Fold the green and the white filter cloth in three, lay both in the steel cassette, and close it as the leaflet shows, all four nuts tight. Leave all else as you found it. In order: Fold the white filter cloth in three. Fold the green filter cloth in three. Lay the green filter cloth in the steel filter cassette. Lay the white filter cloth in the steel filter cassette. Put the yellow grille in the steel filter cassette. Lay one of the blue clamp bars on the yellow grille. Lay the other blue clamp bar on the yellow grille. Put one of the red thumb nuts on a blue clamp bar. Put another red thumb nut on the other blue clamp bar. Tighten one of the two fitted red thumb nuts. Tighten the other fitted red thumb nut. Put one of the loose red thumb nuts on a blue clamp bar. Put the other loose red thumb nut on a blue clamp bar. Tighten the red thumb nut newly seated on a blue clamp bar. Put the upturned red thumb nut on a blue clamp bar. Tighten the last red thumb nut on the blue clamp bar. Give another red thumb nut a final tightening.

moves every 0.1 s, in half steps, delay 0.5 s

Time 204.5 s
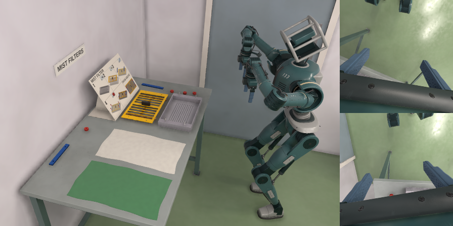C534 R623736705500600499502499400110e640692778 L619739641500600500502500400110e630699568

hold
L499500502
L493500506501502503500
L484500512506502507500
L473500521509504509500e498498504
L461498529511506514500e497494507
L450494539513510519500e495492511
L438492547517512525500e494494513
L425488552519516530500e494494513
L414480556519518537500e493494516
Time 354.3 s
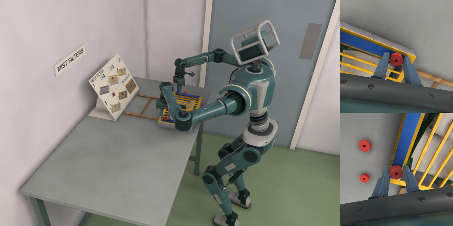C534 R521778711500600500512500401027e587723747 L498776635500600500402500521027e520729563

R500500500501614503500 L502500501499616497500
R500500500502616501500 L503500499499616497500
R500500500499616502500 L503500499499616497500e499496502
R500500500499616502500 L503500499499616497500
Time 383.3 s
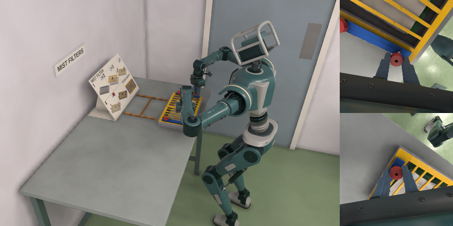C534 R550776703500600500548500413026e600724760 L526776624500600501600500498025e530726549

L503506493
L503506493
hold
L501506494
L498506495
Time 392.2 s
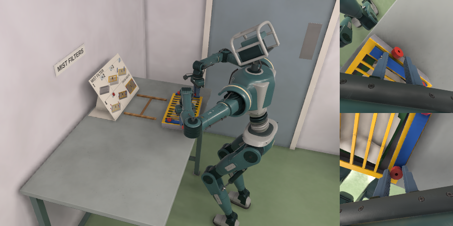C534 R550778703500600499470501595026e600728760 L526778623500600500406500466033e531727548

R501500498500612500500 L499500497499384502500
R501500498500612500500 L500500500499386502500
R499500497500612500500 L500500500501384503500
R499500497500612500500 L500500500501384503500
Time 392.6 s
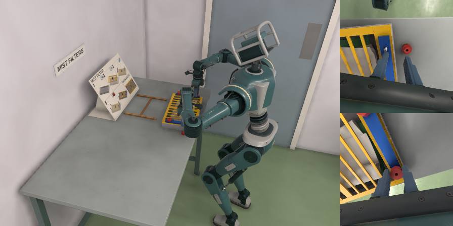C534 R550778704500600499548501588026e601729760 L526778623500600500459499409033e531727548

R499500497500604500500 L500500500500384500500
R499500497500564500500 L500500500500384500500e499496502
R499500497500514500510 L500500500499386502500
R497500497500458500507 L500500500499386502500
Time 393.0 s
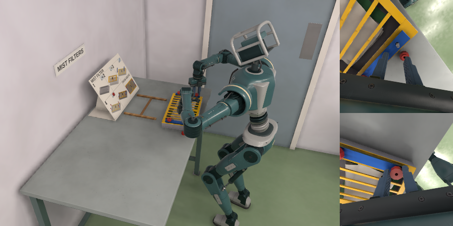C534 R550778704500600499597500526026e601730760 L526778623500600499540499409033e531727548

R499500497500414500500 L501502498500384500500
R500498500500390500500 L499502502501384503500
R499500502500386500500 L496500505501384503500
R499500502500386500500 L496502505501384503500e498496504
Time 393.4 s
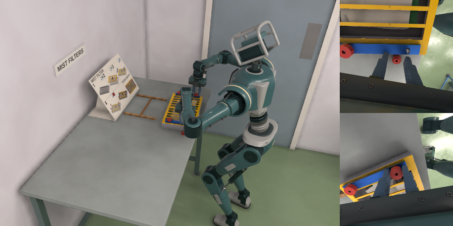C534 R550778704500600499591500459026e601731760 L526778623500600500595500470033e531727548

R499500502500384500500 L497502503499384502500
R499500502500384500500 L499500502499384502500
R496500500500384500500 L500500500499384502500
R496500498500384500500 L498500499499384502500
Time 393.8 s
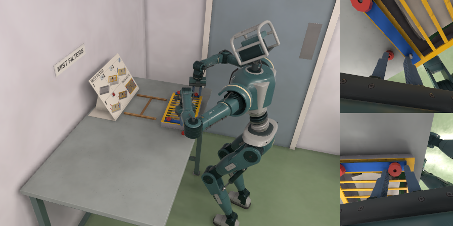C534 R550778703500600499600500509033e600730759 L527778622500600499587500550033e531727548

R497500497499384502500 L497500501499384502500
R497500497499386502500 L498500504502384501500
R497500497500386500500 L498500504502386501500e500496500
R497500497500384500500 L497500501501384503500
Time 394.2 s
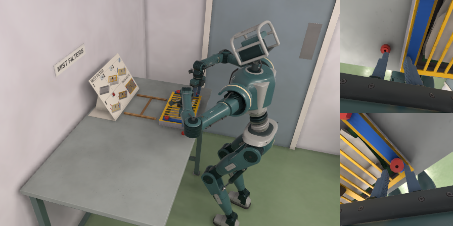C534 R550778704500600499561501580034e601729760 L526778623500600500521500598033e531727548

R497500497498390499500 L497500501499392502500
R497500497500430500500 L500500500500432500500
R497500497499472502500 L500500500500474500500
hold
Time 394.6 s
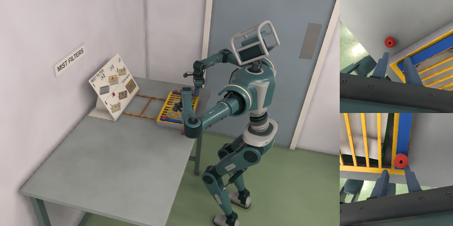C534 R550778704500600499482500598033e601729760 L526778623500600499442501581033e531728548

hold
R496500494498454499500e498494499 L500500500501546498483
R496500494498406499500 L500500500501592498500
R497500492500384500500 L499502497501614498500
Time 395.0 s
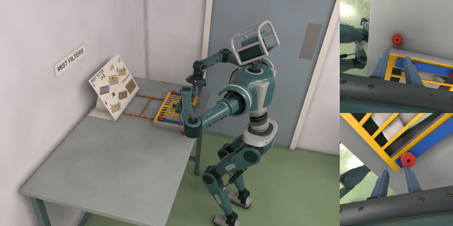C534 R550778704500600500423500563033e601728760 L526778623500600500403500524033e531727548

R498500495500382500500 L499502497501616498500
R500500496500384500500 L500500500501616498500
R499500497498384499500 L500500500500616500500
R498500499500384500500 L500500500500616500500
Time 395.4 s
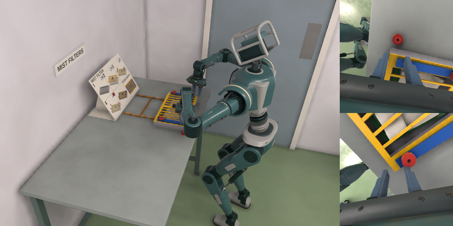C534 R550778704500600500415500553033e601728760 L526777623500600500406500533029e531727548

R499500497500384500500 L500500500501616498500e499496502
R497500497500384500500 L498500499501614498500
R500500500500384500500 L500500500501614498500
R500500500500384500500 L502500501500616500500
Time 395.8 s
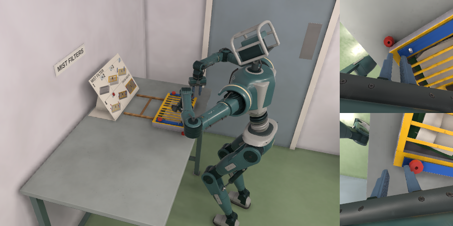C534 R550778703500600500404500472033e600727760 L526778623500600500461500592016e531728548

R500500500501386498500 L500500500500616500500
R500500500501384498500 L498500499501616498500
R500500500500392500500 L500500500501614498500e500494500
R500500500500432500500 L500500500501616498500
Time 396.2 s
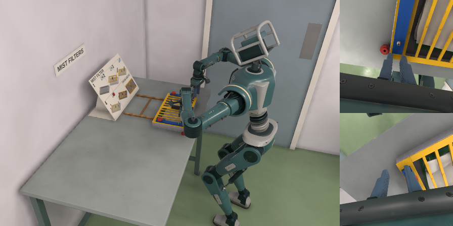C534 R550778703500600500456499410033e600726760 L526778623500600500542500591016e531727548

R500500500500484500483 L500500500501616498500
R500500500500544500500 L500500500501614498500
R500500500500588500500 L500500500500614500500
R502500501500608500500e500498500 L500500500500616500500
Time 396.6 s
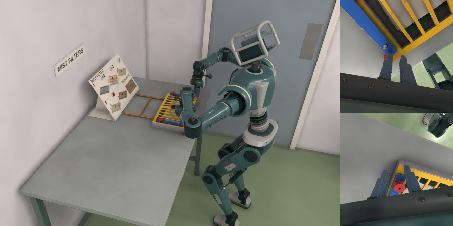C534 R550778703500600499537499407033e600726760 L526778623500600500595500530016e531728548

R500500500500614500500 L500500500501616498500
R500500500500614500500 L500500500501614498500
R500500500499616502500 L500500500501616498500
R500500500499616502500 L500500500500616500500e498494504
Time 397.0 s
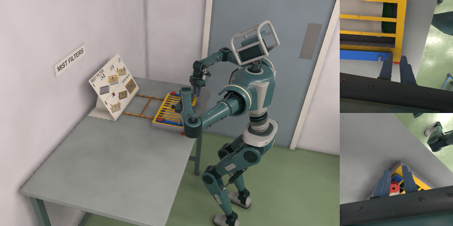C534 R550778703500600499553499415021e600726760 L526778623500600500586500449016e531727548

R500500500500614500500 L500500500500614500500
R500500500498616499500 L500500500500616500500
R500500500499616502500 L501500498499616497500
R500500500499616502500e500496500 L500500500499616497500
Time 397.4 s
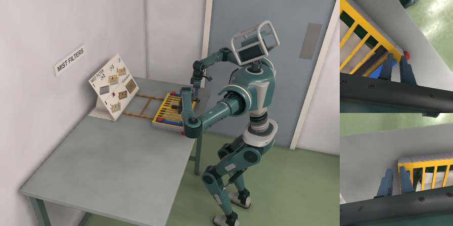C534 R550778703500600499475499403016e600726760 L526778623500600500520500402016e531727548

R500500500500614500500 L500500500500606500500
R500500500498614499500 L500500500500566500500
R500500500500616500500 L500500500500516500517
R500500500500616500500 L500500500500458500500
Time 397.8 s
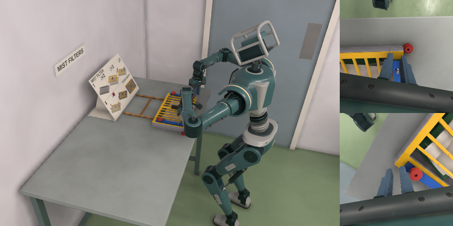C534 R550778703500600499412500453016e600727760 L526778623500600500441500419016e531727548

R500500500499616502500 L500500500499414502500e500494496
R500500500499616502500 L500500500499392502500
R500500500500616500500 L500500500499386502500
R500500500500614500500 L500500500500384500500
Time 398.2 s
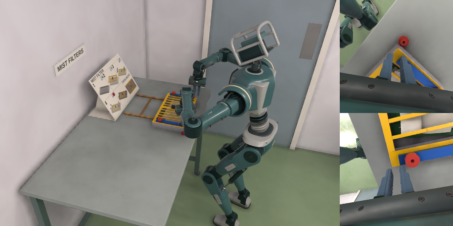C534 R550778703500600499406500534016e600727760 L526778623500600500403500476016e531727548

R500500500500616500500 L500500500502384501500
R500500500500616500500 L500500500499384502500
R500500500500616500500 L500500500499384502500
R500500500500614500500 L500500500499384502500
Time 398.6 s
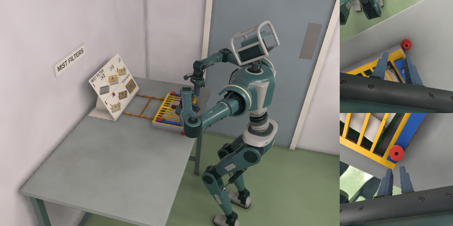C534 R550778703499600499463501593016e601728760 L526778623500600499426499433033e531727548

R500500500499614502500 L500500500500384500500e500494500
R501500498499616502500 L500500500500386500500
R500500500500616500500 L500500500501386503500
R500500500500614500500 L500500500499386502500
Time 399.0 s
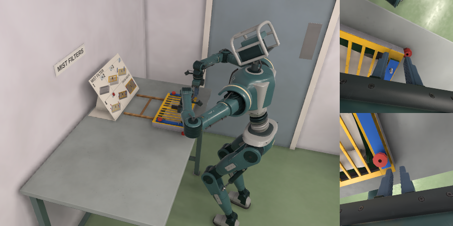C534 R550778703500600499544501590016e600729760 L526778623500600500500500400033e531727548

R500500500500608500500 L500500500499384502500
R500502500500568500500 L500500500499384502500
R500502500500516500517 L500500500499384502500
R500500500500456500500 L500500500499384502500
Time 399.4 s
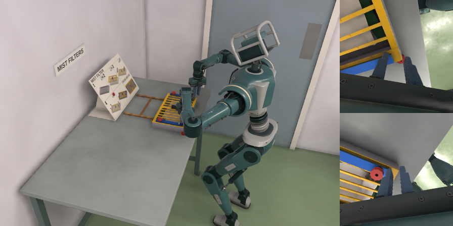C534 R550778703499600499596501528016e601730760 L526778623500600500575499433033e531727548

R500500500500414500500 L500500500499386502500e500494496
R500500500500392500500 L500500500501384503500
R500500500500386500500 L500500500501384503500
R500500500501384498500 L500500500500384500500
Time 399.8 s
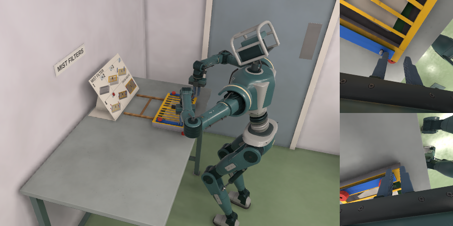C534 R550778703500600500591500459016e600731759 L526778623500600500599500510033e531727548

R500500500501384498500 L500500500500386500500
R499500497500384500500e501486503 L500500500500386500500
R499500497500384500500 L500500500499386502500
R500498500500384500500 L500500500499384502500
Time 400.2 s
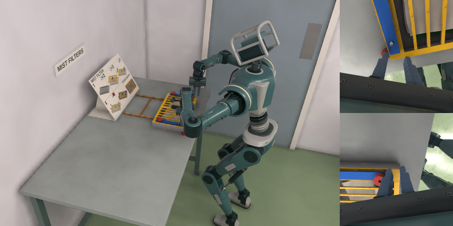C534 R550778703499600499600501508020e600731760 L526778623499600500559501581033e531727548

R500500500500384500500 L500500500499384502500
R500500500500386500500 L500500500500384500500
R500500500500394500500 L500500500500392500500e499496502
R500500500500430500500 L500500500500430500500
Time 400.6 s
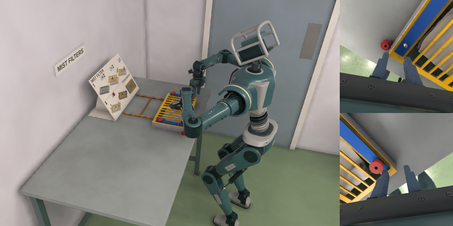C534 R550778703500600499561501579033e600729760 L526778623500600500480500598033e531727548

hold
R500500500500496500500 L500500500500496500500
hold
hold
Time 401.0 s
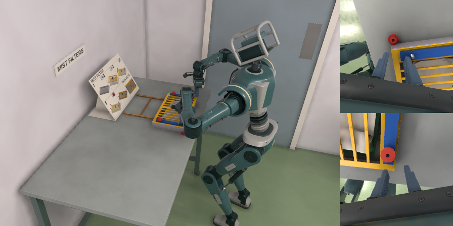C534 R550778703500600499482501598033e600728760 L526778623500600500414500551033e531728548

R500500500500454500500 L500500500500548500483
R500500500500408500500 L500500500500594500500
R500500500500386500500 L500500500501614498500
R500500500500384500500 L500500500501614498500
R500500500500386500500 L500500500500614500500
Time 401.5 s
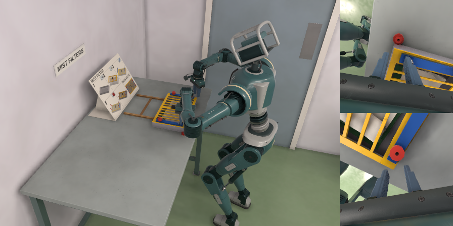C534 R550778703500600499453501588033e600728760 L526778623500600500402500522033e531727548

R500500500502386501500 L500500500500614500500e499494497
R499500497500384500500 L500500500501616498500
R499500497501384498500 L498500499501616498500
R500500500501384498500 L500500500500616500500
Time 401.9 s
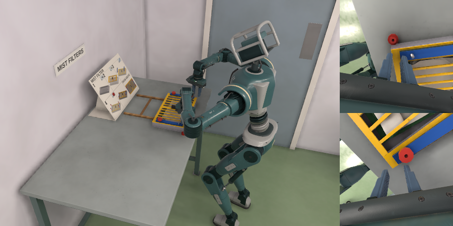C534 R550778703500600499415500552033e601727760 L526778623500600500427500568016e531727548

R499500497500384500500 L500500500500616500500
R499500497500384500500e500492500 L500500500501616498500
R500500500500384500500 L500500500501614498500
R500500500500384500500 L500502500500614500500
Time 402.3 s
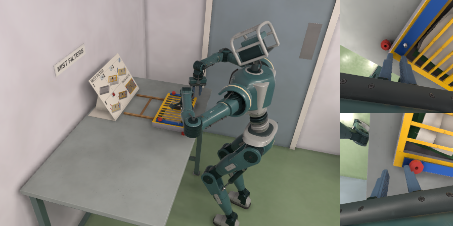C534 R550778703499600499404499472033e601727760 L526778623500600500501500600016e531727548

R500500500500384500500 L500502500500616500500
R500500500500386500500 L500500500501616498500
R500500500500394500500 L500498500501616498500
R500500500500434500500 L500500500501614498500
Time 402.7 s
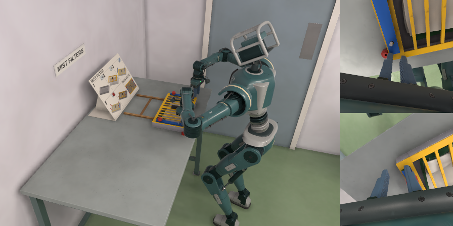C534 R550778703500600499457499410033e600726760 L526778623500600500575500566016e531727548

R500500500502484501483 L500500500498614499500
R500500500500542500500 L500500500500614500500
R500500500500586500500 L500500500501616498500e500496500
R500500500500610500500 L500500500501616498500
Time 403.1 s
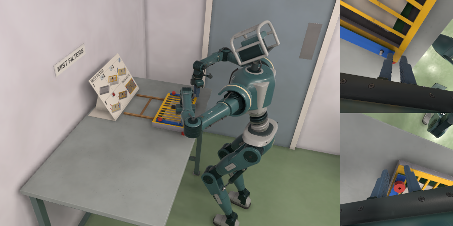C534 R550778703499600499538499407033e601726760 L526778623500600500599500488016e531727548

R500500500500614500500 L500500500501616498500
R500500500500616500500 L500500500501616498500
R500500500500616500500e498494499 L500500500500614500500
R500500500497616501500 L500500500500616500500e498498504
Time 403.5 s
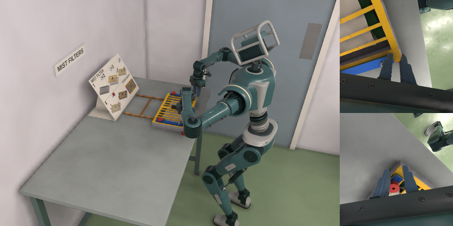C534 R550778703499600499553500415022e601726760 L526778623500600500558500419016e531728548

R500500500497614501500 L500500500500616500500
R500500500500614500500 L500500500501614498500
R500500500500616500500 L501500498499608497500
R500500500500616500500 L498500499500566500500
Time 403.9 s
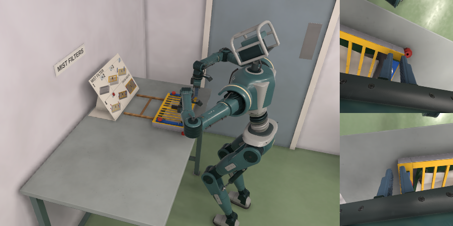C534 R550778703500600500475499403016e600726760 L526778623500600500478500402016e531727548

R502500501500614500500 L500500500500516500517
R500500500500616500500 L500500500500458500500
R498500499499616502500 L500500500499414502500
R500500500499616502500 L500500500499392502500e498496504
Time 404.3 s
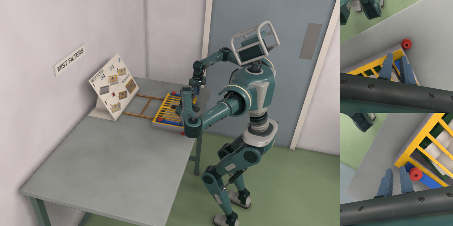C534 R550778703500600499412499453016e600726760 L526778623500600500413500450016e531727548

R500500500499616502500 L500500500499386502500
R500500500500616500500 L500500500500384500500
R500500500500614500500 L500500500500384500500
R500500500500614500500 L500500500499384502500
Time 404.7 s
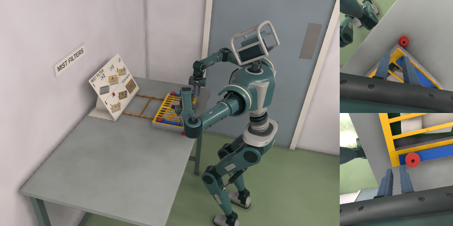C534 R550778703500600500406500535016e600727760 L526778623500600500406500466031e531727548

R500500500499616502500 L500500500499384502500
R500500500499616502500 L500500500499384502500e500494496
R500500500498614499500 L500500500501384503500
R500500500498616499500 L500500500501384503500
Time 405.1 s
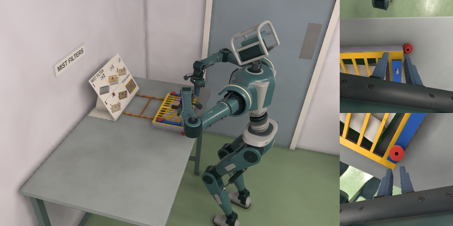C534 R550778703499600499463500593016e600727760 L526778623500600500459500409033e531727548

R500500500500616500500 L500500500500386500500
R500500500500616500500 L500500500500384500500
R500500500500614500500 L500500500499384502500
R500500500500614500500 L500500500499386502500
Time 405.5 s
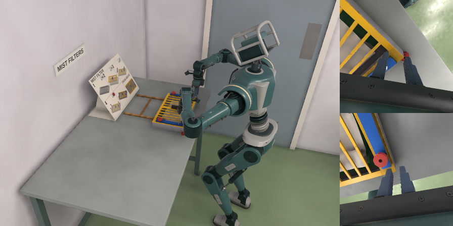C534 R550778703499600499544501590016e601729760 L526778623500600499541499409033e531727548

R500500500500608500500 L500500500499386502500
R500500500500568500500 L500500500499384502500
R500500500500516500517 L500500500499384502500e500494496
R500500500500456500500 L500500500502386501500
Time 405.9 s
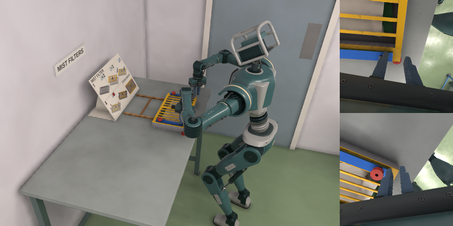C534 R550778703500600499596501528016e600730760 L526778623500600500595500469033e531727548

R500500500500414500500 L500500500501384503500
R500500500500392500500e501486503 L502500501499384502500
R499500497500386500500 L500500500500386500500
R499500497500382500500 L498500499500384500500
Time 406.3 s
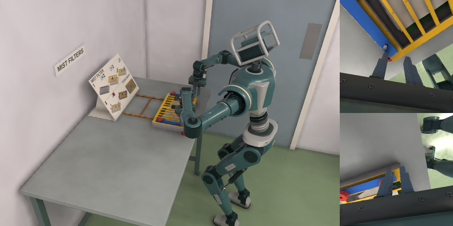C534 R550778703500600499591500459016e600731759 L526778623500600499586501550033e531728548

R501500498500384500500 L500500500499384502500
R499500497500384500500 L500500500499384502500
R499500497500384500500 L500500500500384500500
R500500500500384500500 L500500500500386500500e499496502
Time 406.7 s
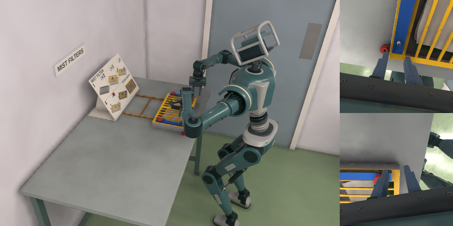C534 R550778704500600499600500508033e601730760 L526778623499600500521500598033e531727548

R499500502500392500500 L500500500499392502500
R499500502500432500500 L500500500499430502500
R500500500500474500500
hold
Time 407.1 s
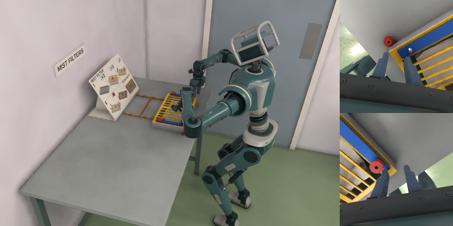C534 R550778703500600499561501579033e600729760 L526778623499600500441500581033e531728548

hold
R500500500500454500500 L500500500501546498483
R500500500500406500500 L500500500501592498500
R500500500500386500500 L500500500501614498500
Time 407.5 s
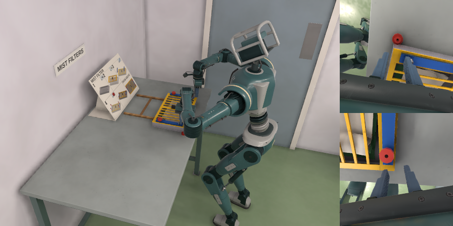C534 R550778703500600499495501600033e600728760 L526778623499600500403500523033e531727548

R500500500502386501500 L500500500500616500500
R500500500502384501500 L500500500500616500500e499496502
R500500500500384500500 L500500500501616498500
R500500500501384498500 L500500500501616498500
